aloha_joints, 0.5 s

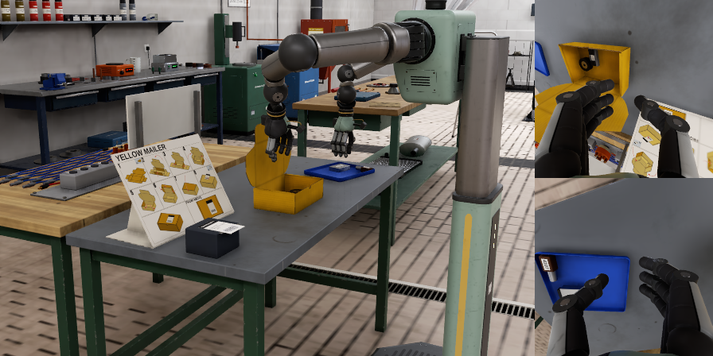R joints 84 58 -110 97 -65 -6 46, 488 -363 130, 0 0 -100, 14 99 0, 45, tips 0 -32 145, 23 30 147, 0 30 147, -23 30 147. L joints 85 63 -100 117 -55 -3 51, 489 208 227, 17 -37 -91, 3 93 -37, 30, tips 0 25 145, 23 -22 146, 0 -23 147, -23 -23 147. Torso joints 877. Base. Camera -502 2035 661, 48 -85 -24, -87 -49 0
[1.487, 1.107, -1.738, 2.046, -0.961, -0.045, 0.887, 0.23, 0.000, 0.025, 0.145, 0.023, -0.022, 0.146, 0.000, -0.023, 0.147, -0.023, -0.023, 0.147, 1.474, 1.007, -1.924, 1.691, -1.142, -0.100, 0.808, 0.35, 0.000, -0.032, 0.145, 0.023, 0.030, 0.147, 0.000, 0.030, 0.147, -0.023, 0.030, 0.147, 0.877, 0.000, 0.000, 0.000]

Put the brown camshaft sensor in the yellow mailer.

[1.487, 1.106, -1.738, 2.045, -0.962, -0.045, 0.887, 0.23, 0.000, 0.025, 0.145, 0.023, -0.022, 0.146, 0.000, -0.022, 0.147, -0.023, -0.023, 0.147, 1.469, 1.117, -1.922, 1.598, -1.128, -0.059, 0.646, 0.35, 0.000, -0.031, 0.145, 0.023, 0.030, 0.147, 0.000, 0.030, 0.147, -0.023, 0.031, 0.147, 0.877, 0.000, 0.000, 0.000]
